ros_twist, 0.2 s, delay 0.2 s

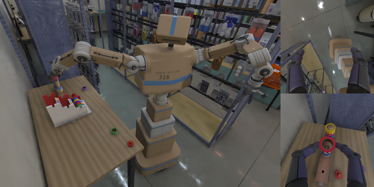R -311 -805 173, -67 -32 -67, -43 90 0, 38, tips 0 -27 146, 0 27 146. L 453 280 234, 0 0 -100, 0 -100 0, 126, tips 0 75 146, 0 -74 147. Base. Camera 830 -544 772, -74 31 -60, 35 93 5

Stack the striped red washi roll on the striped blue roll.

right_twist: {linear: {x: -0.003, y: -0.001, z: -0.080}, angular: {x: 0.01, y: 0.00, z: -0.02}}
right_gripper: {position: 0.023}
right_thumb: {thumb_x: 0.000, thumb_y: 0.000, thumb_z: 0.000}
right_index: {index_x: 0.000, index_y: 0.000, index_z: 0.000}
left_twist: {linear: {x: 0.000, y: -0.002, z: 0.000}, angular: {x: 0.00, y: 0.00, z: 0.00}}
left_gripper: {position: 0.126}
left_thumb: {thumb_x: 0.000, thumb_y: 0.000, thumb_z: 0.000}
left_index: {index_x: 0.000, index_y: 0.000, index_z: 0.000}
cmd_vel: {linear: {x: 0.000, y: 0.000}, angular: {z: 0.00}}
